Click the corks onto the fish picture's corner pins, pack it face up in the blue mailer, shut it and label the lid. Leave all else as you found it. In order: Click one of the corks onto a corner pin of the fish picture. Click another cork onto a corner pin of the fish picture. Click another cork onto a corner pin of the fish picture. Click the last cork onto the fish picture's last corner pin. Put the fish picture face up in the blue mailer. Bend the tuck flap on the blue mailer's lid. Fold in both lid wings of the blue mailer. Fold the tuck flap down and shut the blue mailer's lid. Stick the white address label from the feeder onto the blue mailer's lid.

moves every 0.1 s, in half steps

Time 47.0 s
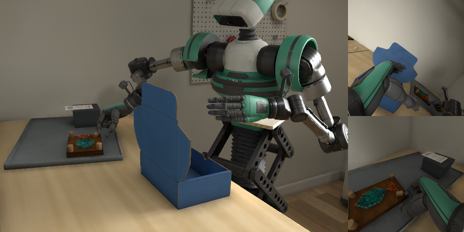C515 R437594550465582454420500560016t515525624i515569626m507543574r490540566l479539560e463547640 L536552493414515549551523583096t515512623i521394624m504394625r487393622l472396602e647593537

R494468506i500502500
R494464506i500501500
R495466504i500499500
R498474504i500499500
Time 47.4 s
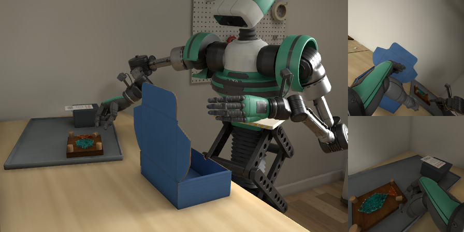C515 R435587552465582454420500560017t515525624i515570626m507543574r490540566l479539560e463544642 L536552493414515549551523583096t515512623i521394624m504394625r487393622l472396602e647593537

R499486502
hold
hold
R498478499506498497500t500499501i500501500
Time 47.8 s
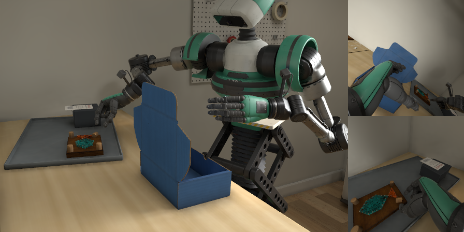C515 R435586552465582454420500560017t515525624i515570626m507543574r490540566l479539560e463543642 L536552493414515549551523583096t515512623i521394624m504394625r487393622l472396602e647593537

R497450496513494493500
R496420495522490489500t500499500
R495406493527488488500
R491428491531486485500
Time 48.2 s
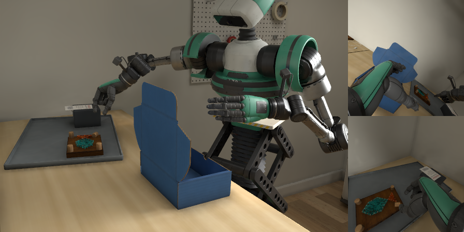C515 R435574552472588463417498556018t515524624i515570626m507543574r490540566l479539560e461541638 L536552493414515549551523583096t515512623i521394624m504394625r487393622l472396602e647593537

R492464489534486484500e486490456
R492488489533486486500
R492494489533486486500e488484459
R492498489533486486500e489468462
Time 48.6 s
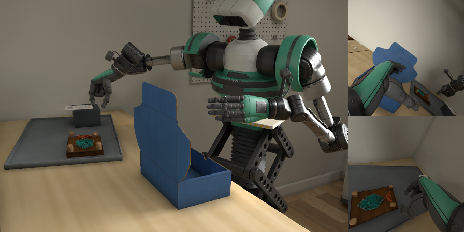C515 R434567550487598485411495545019t515523624i515570626m507543574r490540566l479539560e458539629 L536552493414515549551523583096t515512623i521394624m504394625r487393622l472396602e647593537

R492498489533486486500e490454465
R494500490531486485500e492450464
R494502490531486485500e494454460
R492504489531486485500e497460460
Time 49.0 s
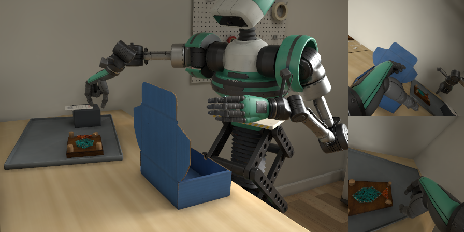C515 R433567549498600508406495534019t515523624i515570626m507543574r490540566l479539560e457529621 L536552493414515549551523583096t515512623i521394624m504394625r487393622l472396602e647593537

R492512489533486486500e499468456
R494546490533484486500e501478457
R496580491530486487500e503486458
R497580494524490490500e503498461
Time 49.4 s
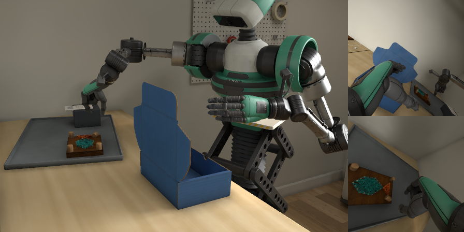C515 R431576547506595532403498523019t515523624i515570626m507543574r490540566l479539560e457524611 L536552493414515549551523583096t515512623i521394624m504394625r487393622l472396602e647593537

R497560496517492494500e502508467
R498534499509496496500
hold
hold
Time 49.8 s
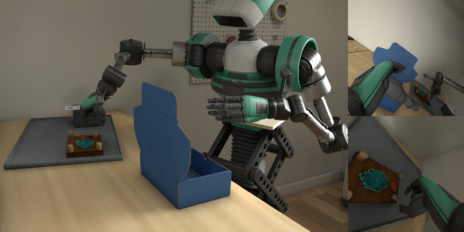C515 R431584547508591540402500520019t515523624i515570626m507543574r490540566l479539560e457525607 L536552493414515549551523583096t515512623i521394624m504394625r487393622l472396602e647593537

hold
R499512502500500500500
R497526505
R494534506
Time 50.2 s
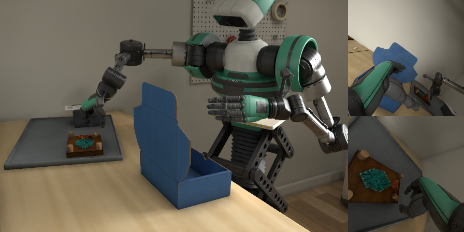C515 R431587548508591540402500520019t515523624i515570626m507543574r490540566l479539560e457526607 L536552493414515549551523583096t515512623i521394624m504394625r487393622l472396602e647593537

R494534506500502500500t500502500i500496500
R498534504t500508500i500491500
R500530500t500512500i501488500
R500516500i501494500
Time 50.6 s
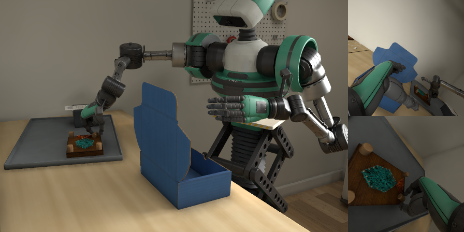C515 R430594548509591540402500521008t515530624i515562626m507543574r490540566l479539560e457529607 L536552493414515549551523583096t515512623i521394624m504394625r487393622l472396602e647593537

Rt500503500i501496500
Rt501501499i501493498
Rt501507497i501486495m500500497r500500498l500501498
Rt502515495i503482493r500500497l501500497
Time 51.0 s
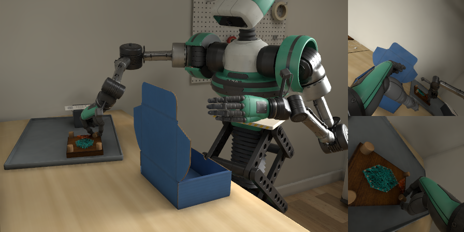C515 R430594548509591540402500521005t515531624i516559625m507544574r490540566l479539559e457529607 L536552493414515549551523583096t515512623i521394624m504394625r487393622l472396602e647593537

Rt502517494i503484494m500500497r500500497l501500497
R500498500t502518494m500500497r500500497l501501497
R500484500493504505500m500500497r500500497l501500498
R500470500485508510500t502516495m500500497r500500497l500500498
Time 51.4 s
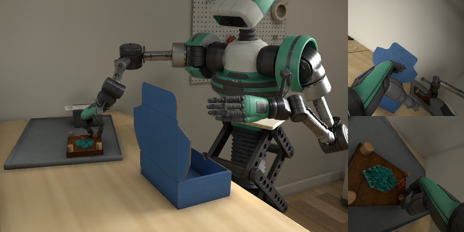C515 R430593548508592538402499522004t515533624i517559625m507544569r490540561l479540555e457529608 L536552493414515549551523583096t515512623i521394624m504394625r487393622l472396602e647593537

R501460503481512514500m500500497r500500497l500500498
R504460502477514517500
R505464498474516518500m500500497r500501497l500501498e499486527
R505472496472516519500e500488525
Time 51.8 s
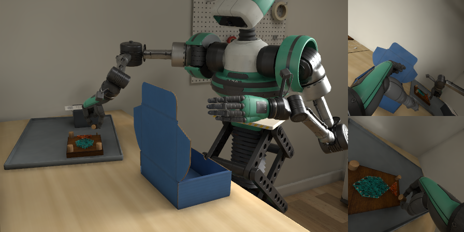C515 R430586548500598522406492532004t515532624i517558625m507544566r490540558l479540553e457527613 L536552493414515549551523583096t515512623i521394624m504394625r487393622l472396602e647593537

R506480497472516519500m500500497
R506486497473516520500m500501498r499501499l500501499
R507494495473516520500
R506496494473518520500
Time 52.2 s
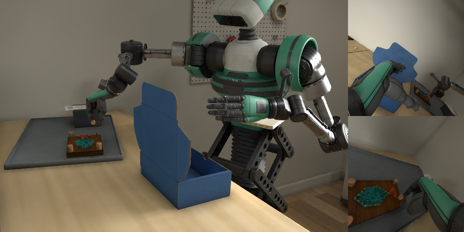C515 R431583546488599505411488543004t515532624i517558625m507544563r490541557l478541552e457527618 L536552493414515549551523583096t515512623i521394624m504394625r487393622l472396602e647593537

R507498495472516519500t503516495r500502499
R507498495472516519500
R507500495472516519500
R507502495473516520500
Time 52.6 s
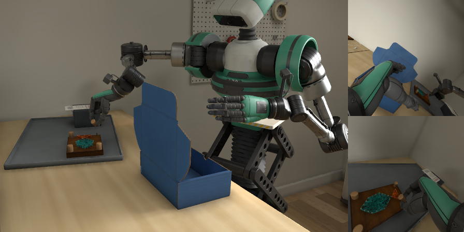C515 R432582544473595484420486558004t516532624i517558625m507545563r490543556l478541551e457529620 L536552493414515549551523583096t515512623i521394624m504394625r487393622l472396602e647593537

R507504495473516520500e500506500
R507504495473516520500e500508496
R506504494472516519500e500510496
R507506495472516519500e500512496
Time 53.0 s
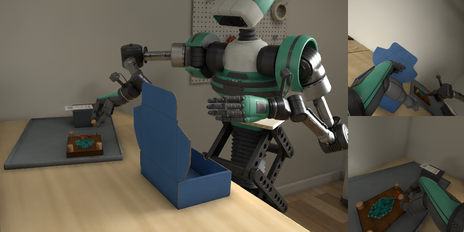C515 R433583542457585470429488570004t516532624i517558625m507545563r490543556l478541551e457531620 L536552493414515549551523583096t515512623i521394624m504394625r487393622l472396602e647593537

R508510493472516519500e501518489
R508516490473516520500e502538488
R508522490474514518500e510578494
R506530494477514517500e520608504
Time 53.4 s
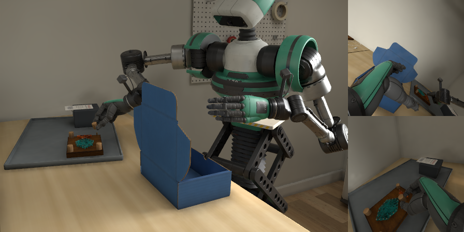C515 R434585540443572460438494579004t516532624i517558625m507545563r490543556l478541551e457540618 L536552493414515549551523583096t515512623i521394624m504394625r487393622l472396602e647593537

R503530499479514513500e527604508
R502526501482512513500e528584507
R503516499488508509500e521554503
Re511524501
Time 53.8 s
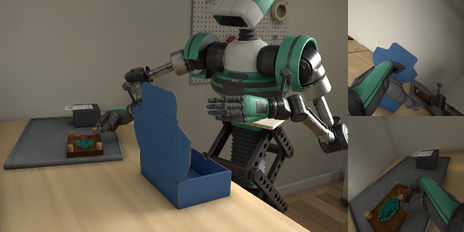C515 R434590540434562457445499584004t516532624i517558625m507545563r490543556l478541551e463557619 L536552493414515549551523583096t515512623i521394624m504394625r487393622l472396602e647593537

hold
hold
R500502500
R500510500
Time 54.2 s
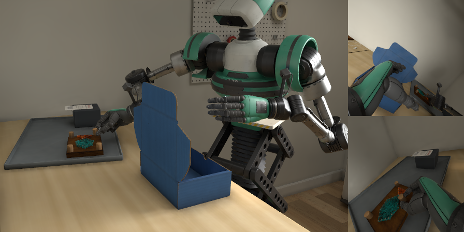C515 R434591539433560457446500584004t516532624i517558625m507545563r490543556l478541551e463558619 L536552493414515549551523583096t515512623i521394624m504394625r487393622l472396602e647593537

R502520501
R502520501e507516504
R500516500e507516504
R500514500e505512503
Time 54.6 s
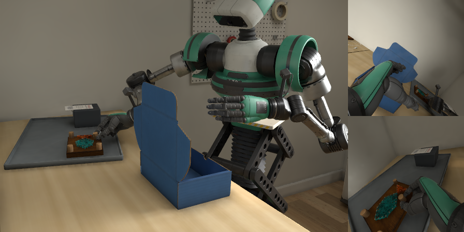C515 R434595539433561457446500584004t516532624i517558625m507545563r490543556l478541551e464561620 L536552493414515549551523583096t515512623i521394624m504394625r487393622l472396602e647593537

R500510500t502513496i501488496
Rt500504499i500496499
Rt499499500i500501500
Rt499499500
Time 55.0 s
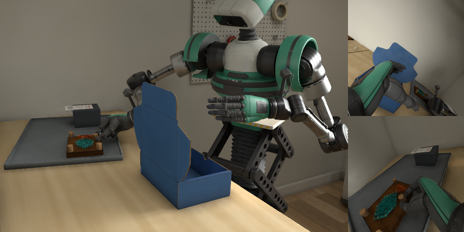C515 R434595539433560457446500584006t516531624i516560626m507545563r490543556l478541551e465561620 L536552493414515549551523583096t515512623i521394624m504394625r487393622l472396602e647593537

Rt499498500i500502500
Rt499497500i500502500
Rt499494500i500507500m500500502r500499501l500499501
Rt498491500i499510499m500499505r500499502l500499504
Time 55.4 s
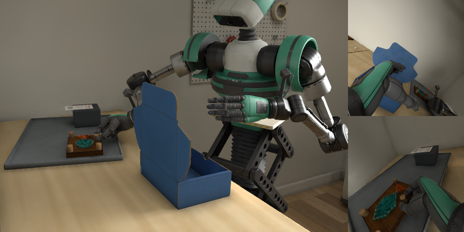C515 R434596540433560457446500584010t517529624i516563625m507545564r490543556l478541551e465561620 L536552493414515549551523583096t515512623i521394624m504394625r487393622l472396602e647593537

Rt498491500i499510499m499500506r500498506l500499503
Rt498492501i499507500m499500506r500499504l501499506
Rt498497501i499501501m500500507r500499507l501499506
R500498500502496496500t499506500i500496500m500499504l501499504
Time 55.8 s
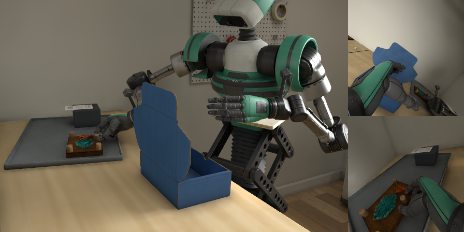C515 R434595540433560457446500584021t516522624i515572625m506544572r490541562l479539558e465561620 L536552493414515549551523583096t515512623i521394624m504394625r487393622l472396602e647593537

R498496499505490491500t499514497i501489498m500500499r500500501l500500499e500500512
R496494498510486485500t500520495i502483496m500500497r500500497l501500497
R498492499514484483500t499496501i499502501m500500502r500500501l500500501e499494518
R498490499511484483500m500500502r500500502l500500502
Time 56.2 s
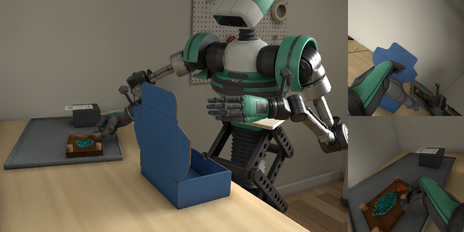C515 R434595539445571456437500578009t515530623i516565625m506543573r490540564l479539558e464561623 L536552493414515549551523583096t515512623i521394624m504394625r487393622l472396602e647593537

R498494499509488489500t499488502i498508501m500500502
R500496500504494493500t500496500i500503500m500500501r500500501
R500498500i500501500
Ri500499500
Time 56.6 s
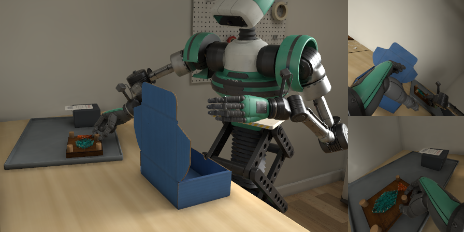C515 R434594539450574455434501575018t515524624i515570625m506543574r490541566l478539559e464559624 L536552493414515549551523583096t515512623i521394624m504394625r487393622l472396602e647593537

Rt500501500
Rt500502500i500498500
R501500503t500508500i500492500
R500500504t500511500i501489500
Rt500502500i500497500
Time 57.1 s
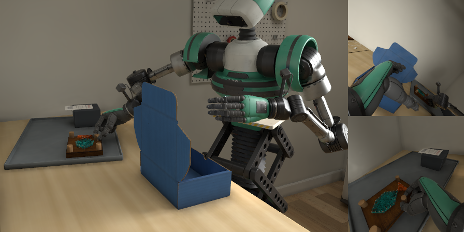C515 R434594540450574455434501575006t515532624i516562626m506543574r490541566l478539559e464559625 L536552493414515549551523583096t515512623i521394624m504394625r487393622l472396602e647593537

Rt501508498i501492498m500500498r500500498l501500499
Rt501513496i502487495m500500497r500500497l501500497
Rt502517495i503484494m500500497r500500497
Rm500500497r500500497l501500497
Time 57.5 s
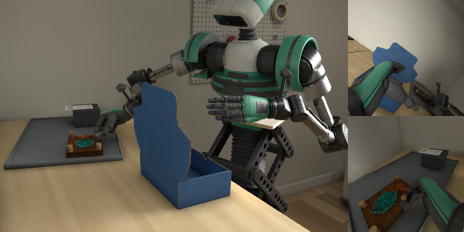C515 R434594540450574455434501575003t515533624i516560625m506544571r490540563l479539557e464559625 L536552493414515549551523583096t515512623i521394624m504394625r487393622l472396602e647593537

Ri502486495m500500497r500500497
R499496502m500500497r500500497l500500498
R501484507502498501500m500500497r500500497l500500498
R504470518502496501500
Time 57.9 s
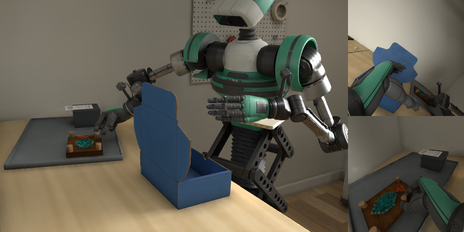C515 R434592541450574455434500575003t515533624i516560625m507544567r490540559l479539554e464558625 L536552493414515549551523583096t515512623i521394624m504394625r487393622l472396602e647593537

R509474546500490500500m500500497r500501497l500501498
R514488574500482500500
R515494572500482500500m500500497l500501498
R512496552500488500500
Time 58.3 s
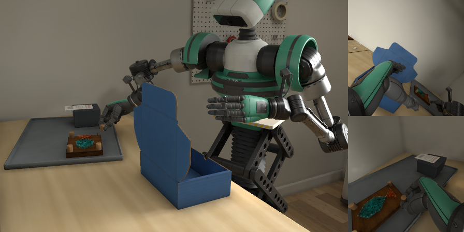C515 R437589554455574450426500567003t515533624i516560625m507544564r490541557l479541552e465550641 L536552493414515549551523583096t515512623i521394624m504394625r487393622l472396602e647593537

R506498526502494501500m500501498r499501499l500501499
hold
hold
R498500499501500498500
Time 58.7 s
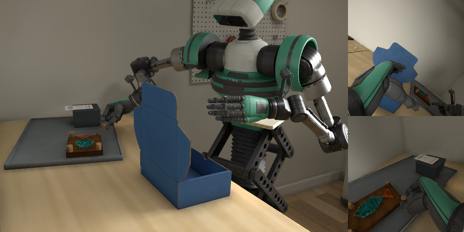C515 R438589555455574450425499566004t515533624i516560625m507545563r490542556l478541551e465547645 L536552493414515549551523583096t515512623i521394624m504394625r487393622l472396602e647593537

hold
hold
R489500494
R478500486
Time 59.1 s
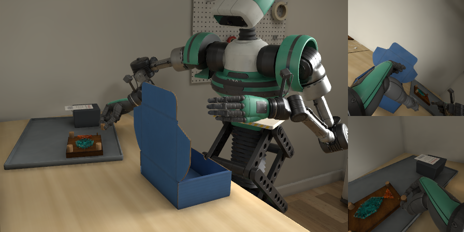C515 R436589555456575450425499566004t515533624i516560625m507545563r490542556l478541551e465547645 L536552493414515549551523583096t515512623i521394624m504394625r487393622l472396602e647593537

R473500483
R476502485
R484502491
R491502495
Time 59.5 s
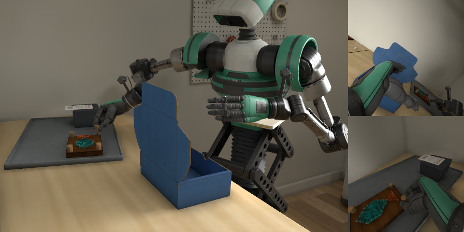C515 R432590552456575450425499566004t515533624i516560625m507545563r490542556l478541551e465549643 L536552493414515549551523583096t515512623i521394624m504394625r487393622l472396602e647593537

R496504498
R499508497
R501512498
R500512500
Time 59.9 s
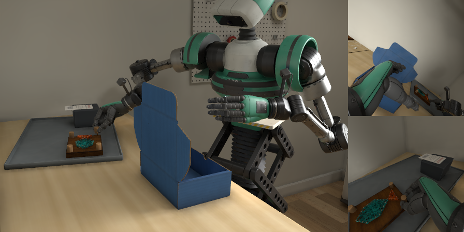C515 R432592552456575450425499566004t515533624i516560625m507545563r490542556l478541551e465549642 L536552493414515549551523583096t515512623i521394624m504394625r487393622l472396602e647593537

hold
hold
hold
hold
hold
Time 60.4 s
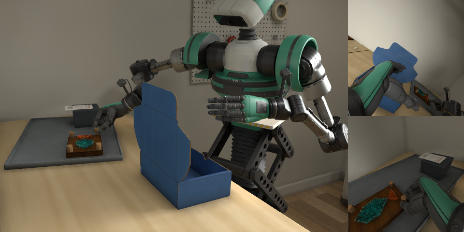C515 R432592552456575450425499566004t515533624i516560625m507545563r490542556l478541551e465550642 L536552493414515549551523583096t515512623i521394624m504394625r487393622l472396602e647593537

R499500502
hold
hold
hold
